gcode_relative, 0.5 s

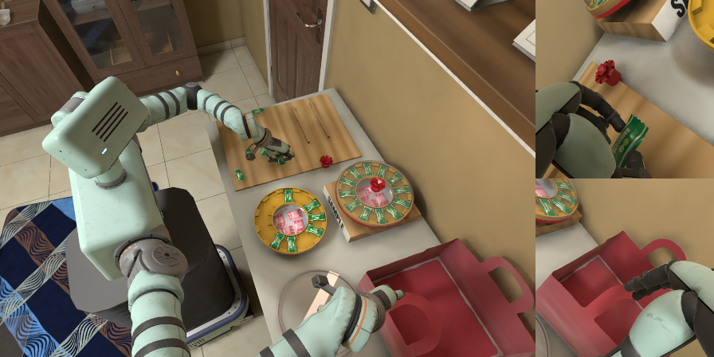R 449 -484 258, 0 0 -100, 100 0 0, 81, tips 13 -10 103, 18 89 104, 3 90 105. L 513 64 52, 1 0 -100, -93 36 -1, 14, tips 15 -21 90, 14 -57 92, 5 -37 54. Base. Camera 229 -534 955, 20 51 -84, 90 -43 -5

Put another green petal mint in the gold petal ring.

T1 G91 G1 X0.0 Y-0.3 Z-0.1
T2 G91 G1 X-68.1 Y-107.9 Z8.8 A0.2 B0.3 C10.6 S0.0
